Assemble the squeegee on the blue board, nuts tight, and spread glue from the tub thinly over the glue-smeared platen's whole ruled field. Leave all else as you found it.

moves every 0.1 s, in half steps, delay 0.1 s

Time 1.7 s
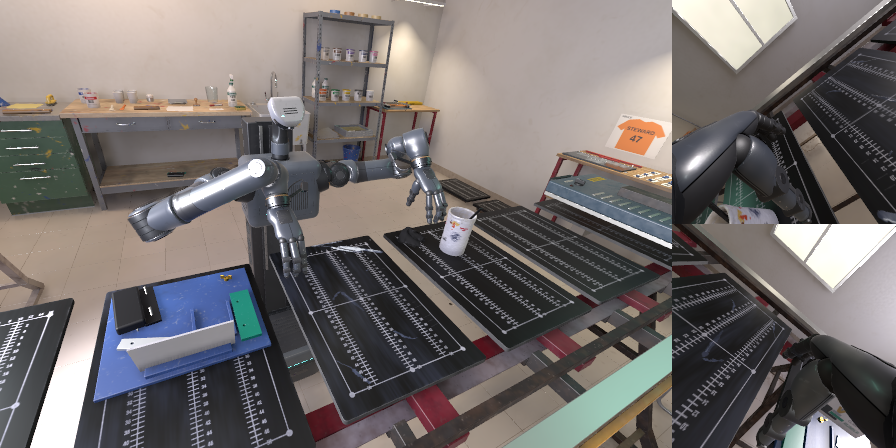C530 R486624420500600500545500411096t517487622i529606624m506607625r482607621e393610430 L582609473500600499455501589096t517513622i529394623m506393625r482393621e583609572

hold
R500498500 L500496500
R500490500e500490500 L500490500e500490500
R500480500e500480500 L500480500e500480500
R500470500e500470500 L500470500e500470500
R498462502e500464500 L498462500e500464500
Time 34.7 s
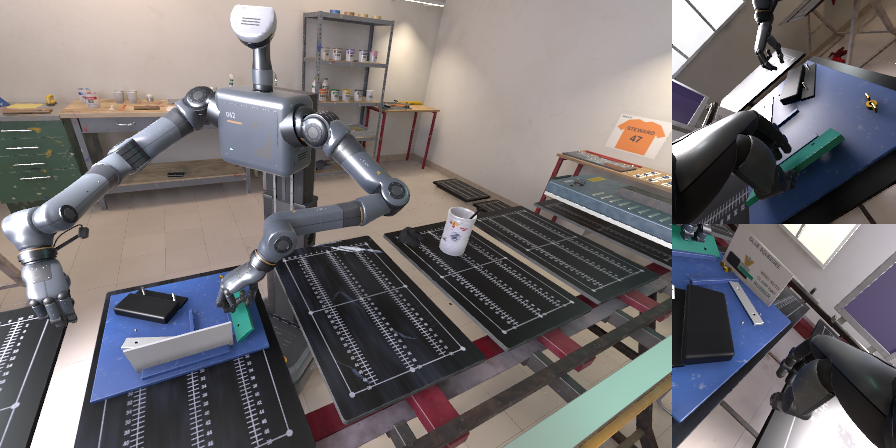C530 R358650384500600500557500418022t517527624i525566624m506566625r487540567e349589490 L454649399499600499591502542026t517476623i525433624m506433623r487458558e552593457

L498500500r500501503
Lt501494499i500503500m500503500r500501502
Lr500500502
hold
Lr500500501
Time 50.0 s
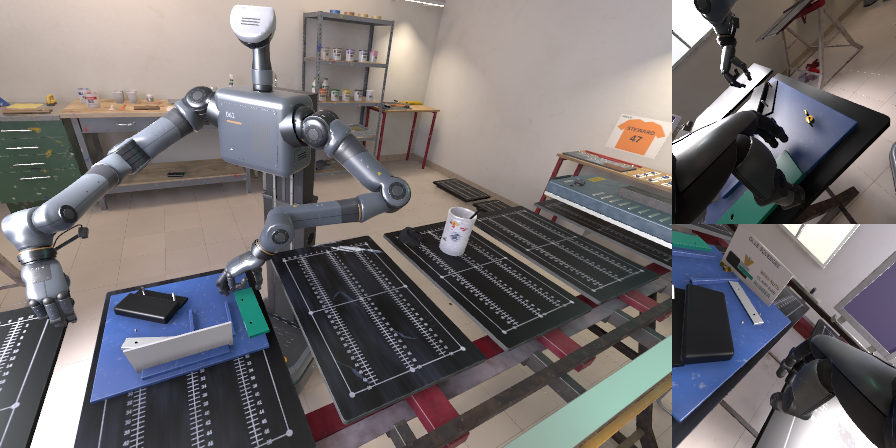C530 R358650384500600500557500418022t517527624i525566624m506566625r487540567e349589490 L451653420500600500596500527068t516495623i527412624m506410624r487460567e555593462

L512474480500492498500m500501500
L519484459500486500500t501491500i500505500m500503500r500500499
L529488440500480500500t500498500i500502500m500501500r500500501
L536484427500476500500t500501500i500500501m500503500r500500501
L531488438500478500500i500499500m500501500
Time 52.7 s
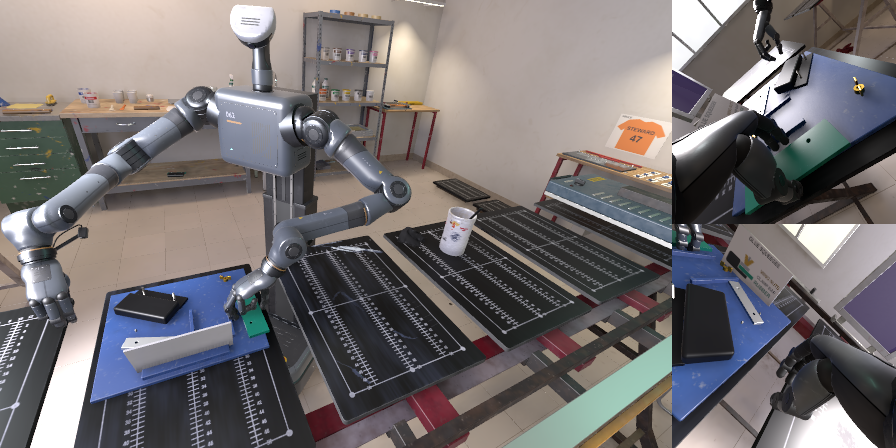C530 R358650384500600500557500418022t517527624i525566624m506566625r487540567e349589490 L459657402497600498588503547055t517488623i527417625m506416624r487460566e555594464

Lm500505500
Lt500502500i500505500m500505500
L504506502m500505500
Li500505500m500505500
Lm500505500
Li500505500m500505500
Lm500505500
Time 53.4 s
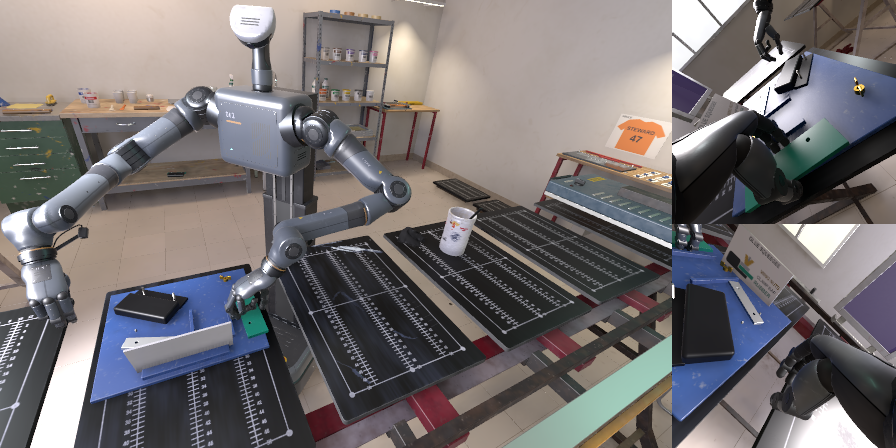C530 R358650384500600500557500418022t517527624i525566624m506566625r487540567e349589490 L459657402497600498588503547052t517489623i526421625m506421625r487460566e555594464

Li500500499m500505500
Li500499500m500505500
Li500499500
hold
Lm500506500
hold
hold
Lm500506499
Lm500507499
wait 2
R500500500 L504506502
hold
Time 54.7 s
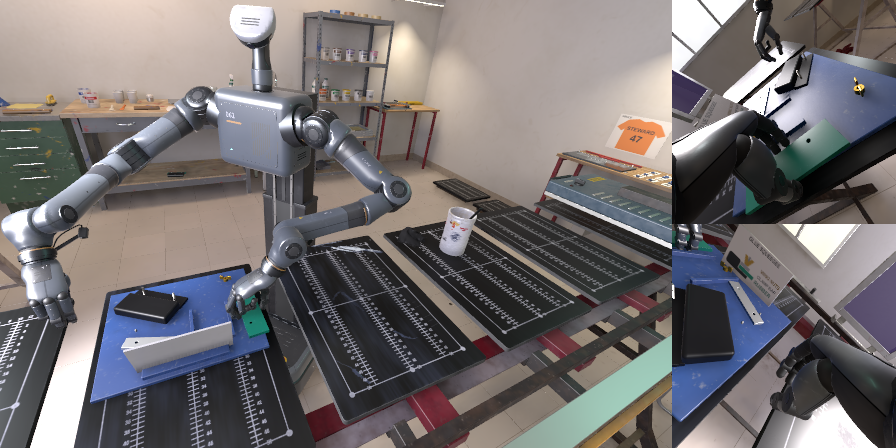C530 R358650384500600500557500418022t517527624i525566624m506566625r487540567e349589490 L459657402497600498588503547051t517489623i526421625m506423625r487460566e555594464

Lt500495500i500502500m500502499
Lt501488499i500506499m500506498r500500498
Lt501480498i499509499m500509498r500500497
L504502502t501480497i499510498m500511497
L504488502t501481497i499511498m500513497r500500497
L502472502i499511498m500514497r500500497
L500462500i499510499
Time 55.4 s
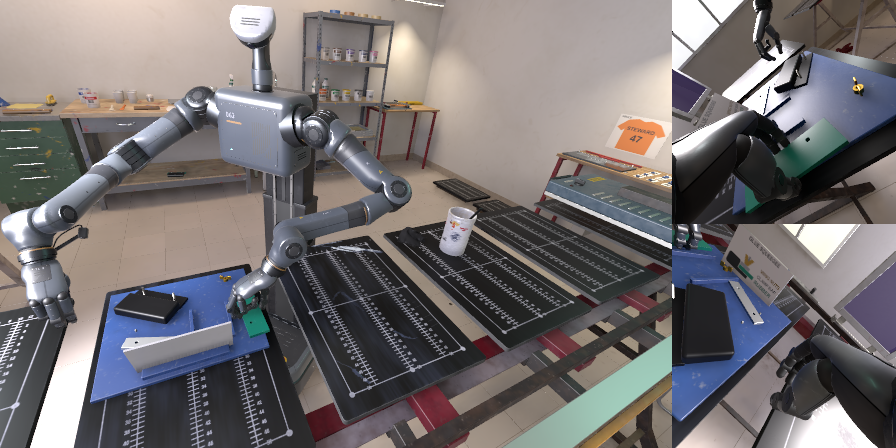C530 R358650384500600500557500418022t517527624i525566624m506566625r487540567e349589490 L460655403498600499588502547045t517485623i526424624m506424624r487460563e556592463

L500464500t501480497m500512497r500500497
L498476500
hold
Lm500511497r500499498
hold
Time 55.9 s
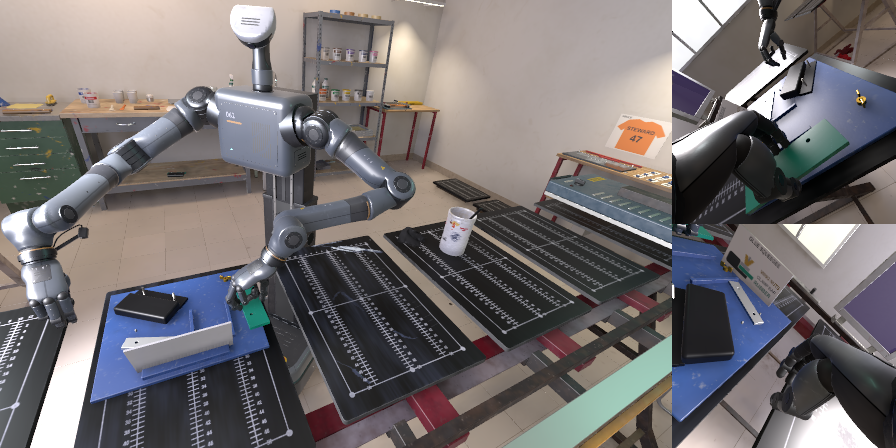C530 R358650384500600500557500418022t517527624i525566624m506566625r487540567e349589490 L460649403498600499588502547044t516486624i526425624m506425625r487459559e557590462

L496500502500498500500
L480498504500492500500t502480497r500499499
L459494507500484500500
L436492508500474500500
R498500500 L421490510500468500500
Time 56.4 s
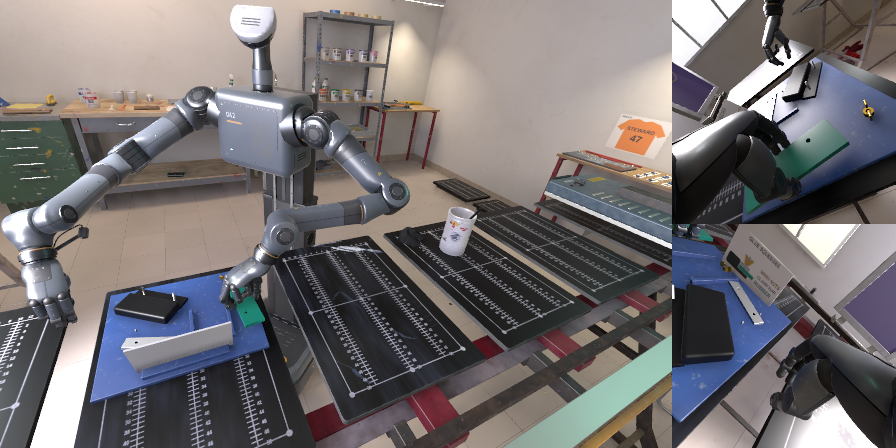C530 R358650384500600500557500418022t517527624i525566624m506566625r487540567e349589490 L451649404498600499582502558044t516486624i526425624m506425625r487458557e551599462

L415490512500466500500
L413490512502466502500
L413490512502466502500
R502500500 L415490512500466500500
L415490512500466500500
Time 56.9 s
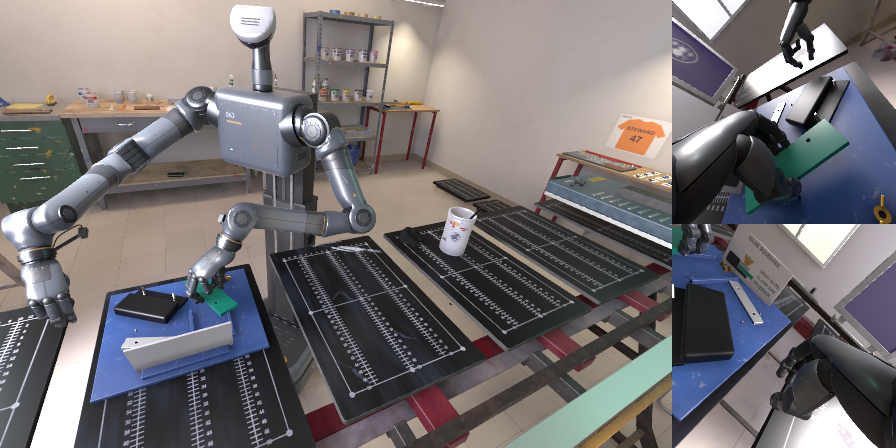C530 R358650384500600500557500418022t517527624i525566624m506566625r487540567e349589490 L428646407498600500558501581044t516486624i526425624m506425625r487458557e526617460

L415490512500466500500
L415490512500466500500
L415492512500466500500
L417492512500466502500
L423494513500470502500e412492486
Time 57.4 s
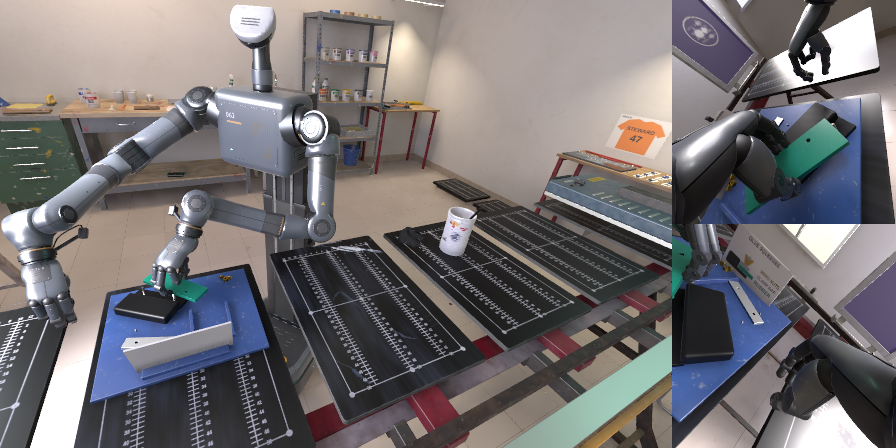C530 R358650384500600500557500418022t517527624i525566624m506566625r487540567e349589490 L404644410497600500529501596044t516486624i526425624m506425625r487458557e496622459

L447504510500480500500e448484472
L474516503500488500500e481484472
L492514501e498492484
L500504500
hold
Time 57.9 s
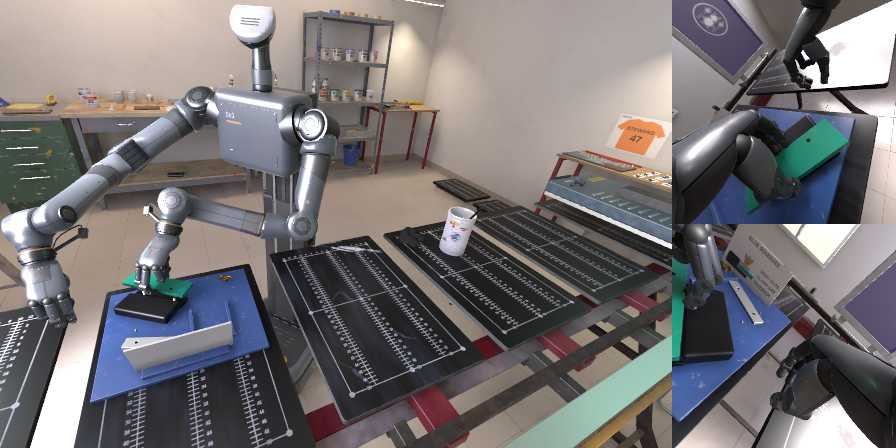C530 R358650384500600500557500418022t517527624i525566624m506566625r487540567e349589490 L396646411497600500518501598044t516486624i526425624m506425625r487458557e489619454

hold
L500504502500500498500e499496494
L500510504499498494500e497494488
R500500500 Le495494493
hold
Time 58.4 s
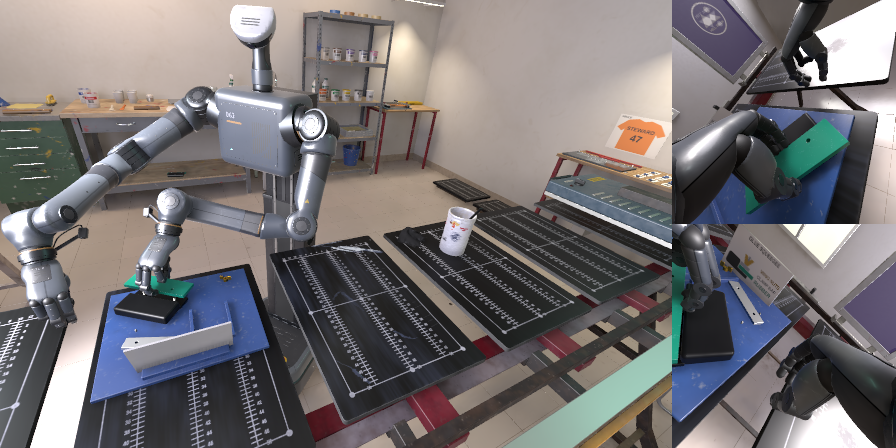C530 R358650384500600500557500418022t517527624i525566624m506566625r487540567e349589490 L396647412500600499517501599044t516486624i526425624m506425625r487458557e489618452

hold
L500500502
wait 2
L500506500
L500512500
L502512500
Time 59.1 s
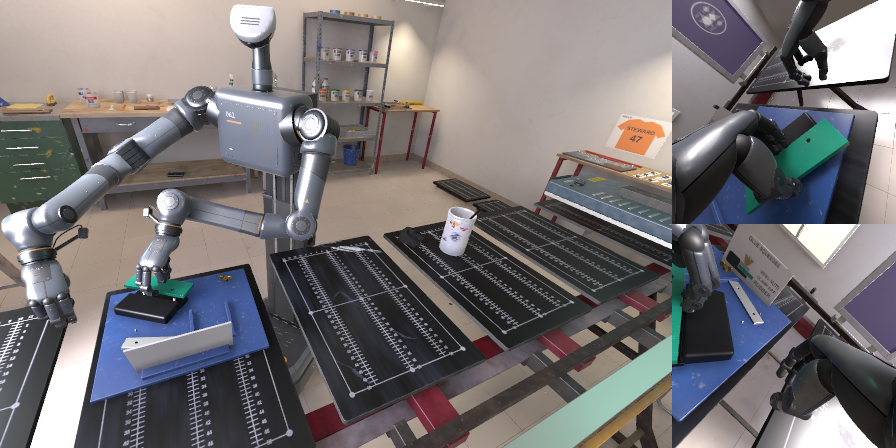C530 R358650384500600500557500418022t517527624i525566624m506566625r487540567e349589490 L396648412500600499517501598044t516486624i526425624m506425625r487458557e489619453

L502512500
hold
hold
L500502500502498498500t502484498i500506499m500508498r500499499
Lt500495500i500502500m500503500r500500499
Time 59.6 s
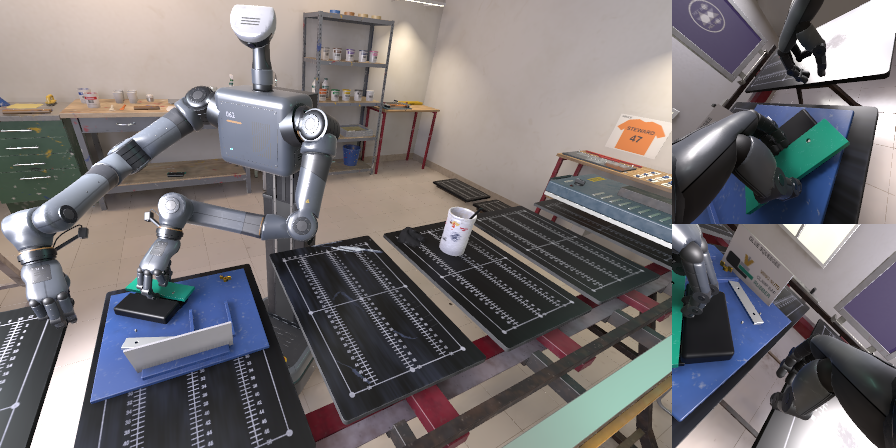C530 R358650384500600500557500418022t517527624i525566624m506566625r487540567e349589490 L397650412500600499517501599044t516486624i526425624m506425624r487458557e489619453

L500502500500500500500t500501500i500499500m500499500r500501500
Lt500501500i500499500r500501501
Lt500501500i500498500m500498500r500500501
Lt500502500i500497500m500498500
Lt500505500i501493500m500492500r500500501
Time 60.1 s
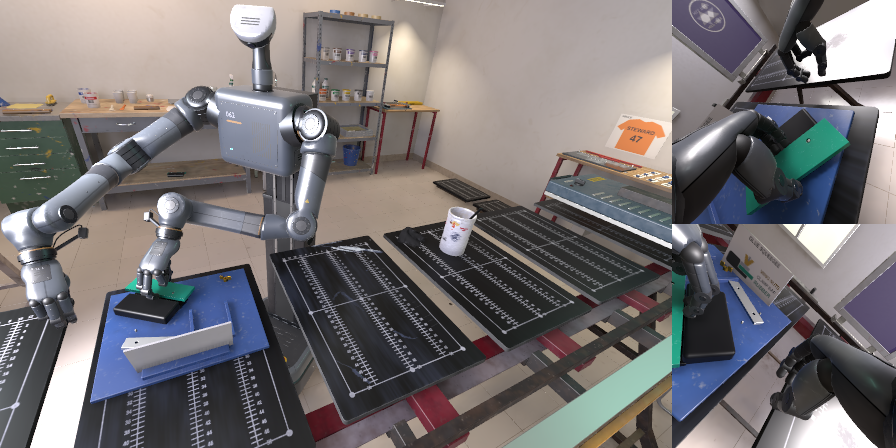C530 R358650384500600500557500418022t517527624i525566624m506566625r487540567e349589490 L397650412500600499517501599049t516489624i526423624m506423625r487458557e489619453

Lt500504500i501491500m500490500r500501505
Lt500502500i501491500m500490500r500502506
Li501493500m500492500r500501506
Li500497500r500500505
Li500501500r500500503
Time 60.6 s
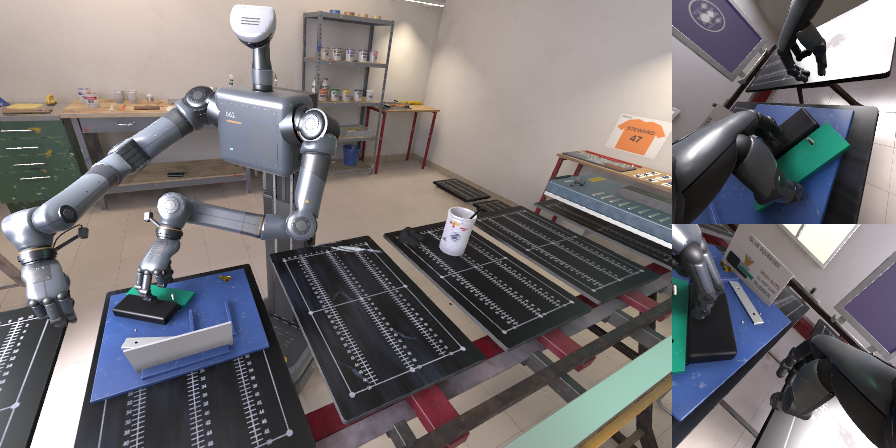C530 R358650384500600500557500418022t517527624i525566624m506566625r487540567e349589490 L397650412500600499517501599063t516492624i527412625m506413624r487460564e489619453

L500498500i500503500m500498500r500500502
L500484500i500503500m500500501
L500470500i500502500m500502500
L500464500m500504500
L500470500
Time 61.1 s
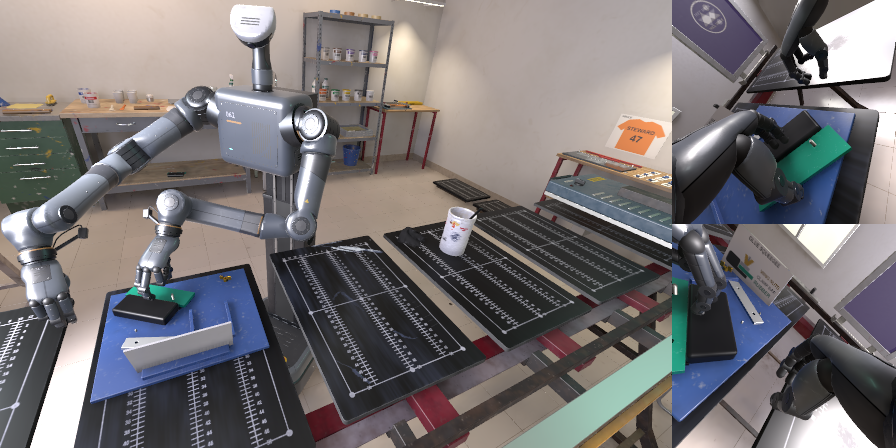C530 R358650384500600500557500418022t517527624i525566624m506566625r487540567e349589490 L397646412500600499517501599062t516492624i527415624m506412625r487460566e488618452

L500482500
hold
L500498500
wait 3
Li500499501m500501500
Lt500505500i500494501m500511498
Lt500512500i501487501m500532480
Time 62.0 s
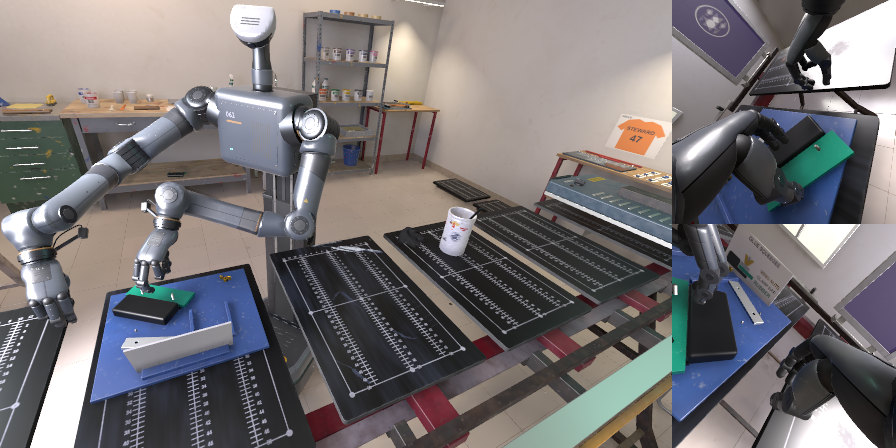C530 R358650384500600500557500418022t517527624i525566624m506566625r487540567e349589490 L397643412500600499517501599061t516492624i527414625m506415624r487460566e488618452

Lt501518499i502483499m500539462
Lt500516498i501486498m500528457
Lt501510498m500512470
Lt500504499
Lm500501495
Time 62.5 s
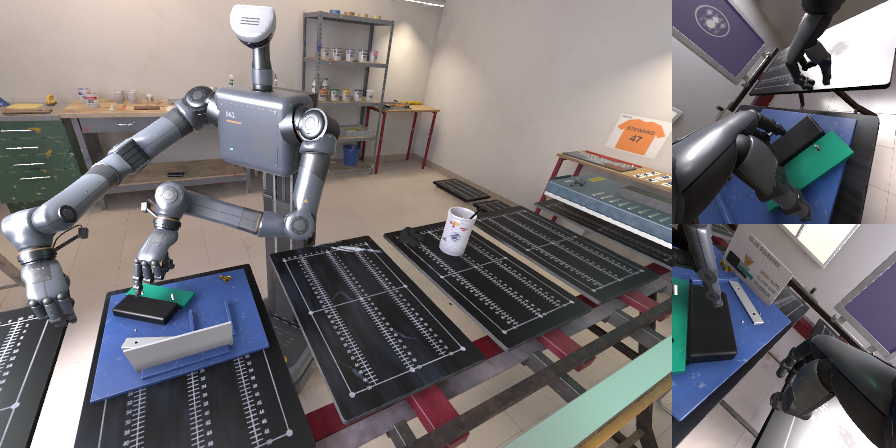C530 R358650384500600500557500418022t517527624i525566624m506566625r487540567e349589490 L397643412500600499517501599070t517512622i529395624m506456578r487460566e488618452

hold
L507502489500496500500t500495501i500505501
L517504472500490500500t500489501i499511501
L528508450500482500500t500490501i499512501e510496487
L540512429500476500500t500489500i499512497
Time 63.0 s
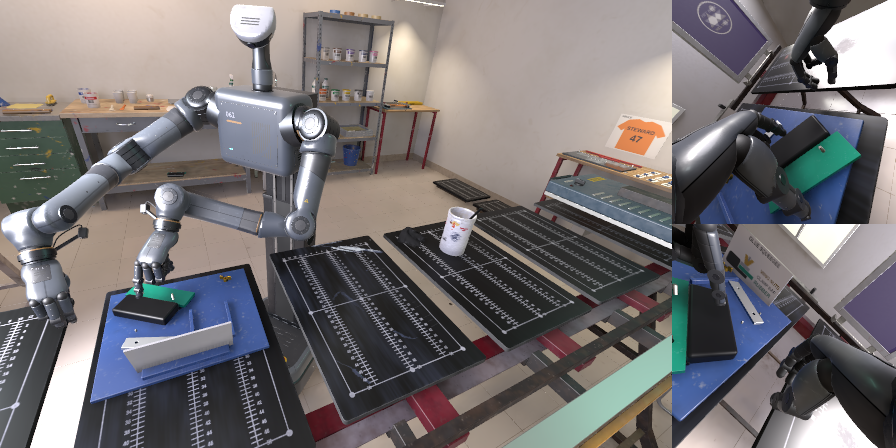C530 R358650384500600500557500418022t517527624i525566624m506566625r487540567e349589490 L399643408500600500512500599059t517505623i528403625m506456575r487460566e489618451

L548514416500470500500t500489495i499512491
L552516411500468500500t500486487i499513485
L550516411500470500500t500488485i499511487
L548514416500470500500t500490488i500503493
L542510429500474500500t500497495i500504498e500486480
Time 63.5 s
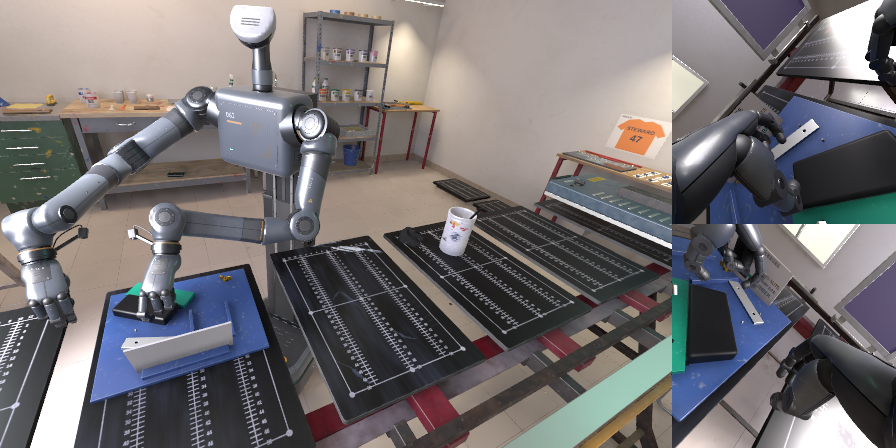C530 R358650384500600500557500418022t517527624i525566624m506566625r487540567e349589490 L412647384500600500484500599030t517486611i527423610m506456575r487460566e489615447

L528508448498482500500t500498499i500499500e500486482
L516506468498490500500t500498500i500504499m500500499
Lt500498500i500502500m500499500
Lt500496499i499505498m500500499r500500499
Lt500499500i500501500m500500501r500500501
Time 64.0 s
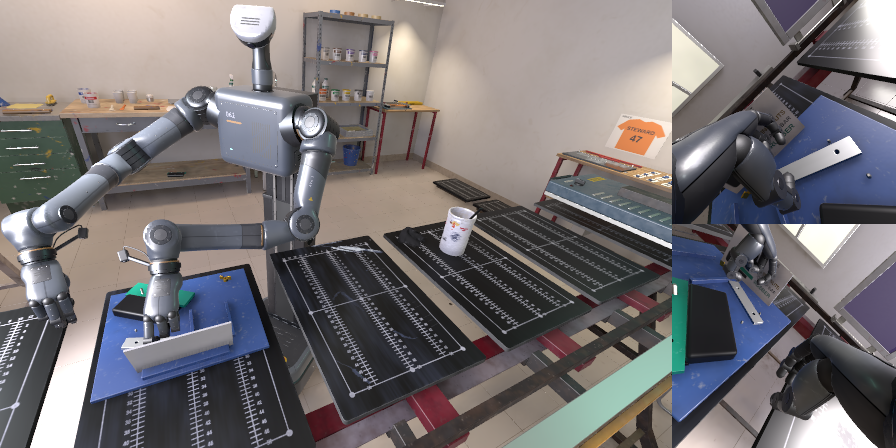C530 R358650384500600500557500418022t517527624i525566624m506566625r487540567e349589490 L418649374500600500472500596025t517482608i526426609m506456575r487460566e489613444

Li500499500
L500510500t500501500r500500501
L500528500
L500538502m500500499
L500536502
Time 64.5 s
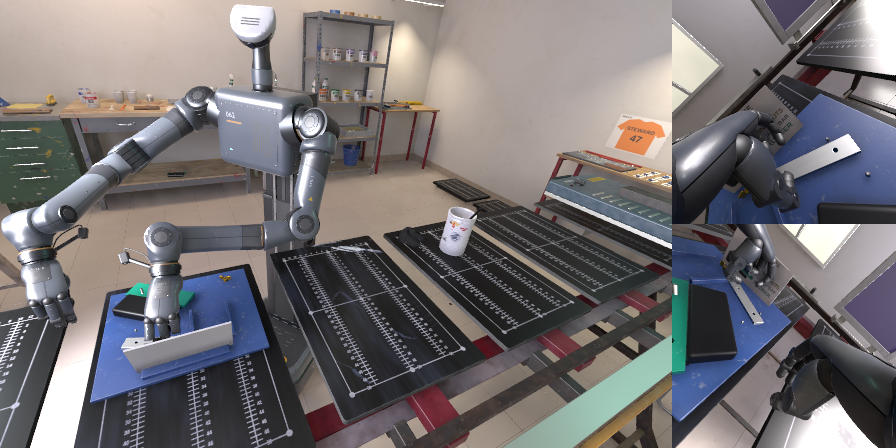C530 R358650384500600500557500418022t517527624i525566624m506566625r487540567e349589490 L418653374500600500472500596024t517482608i527425609m506456575r487460567e489614445

L500532502
L500530500
L500522500
L500510500
L500502502
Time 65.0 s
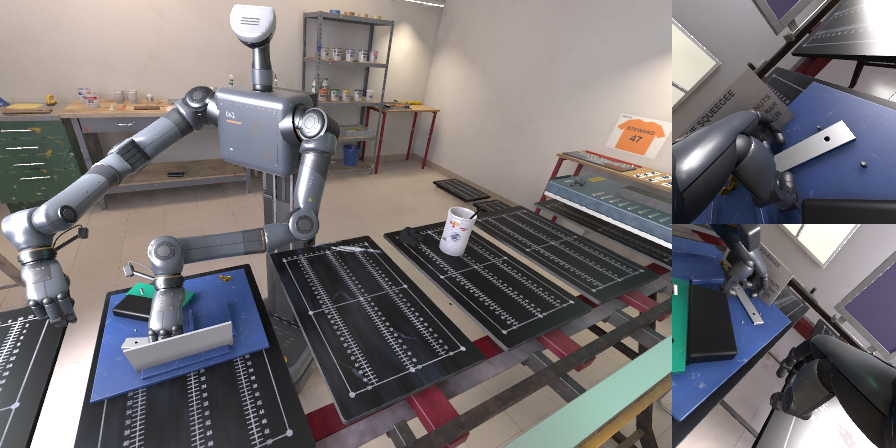C530 R358650384500600500557500418022t517527624i525566624m506566625r487540567e349589490 L418660374500600500472500596024t517482607i527425609m506456575r487460567e489615446

Lt500497500i500503500
L498502502t500495500i500505500
hold
Li500505500
Li500504500
